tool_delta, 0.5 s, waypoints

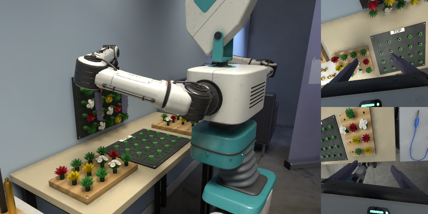R 309 314 1412, -15 96 -23, 72 27 64, 128. L -205 288 981, 0 100 0, 60 0 80, 128. Base. Camera 489, 0 25 97, 100 0 0

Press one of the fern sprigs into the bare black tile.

R545385564493494484500 L500500500 B500500500
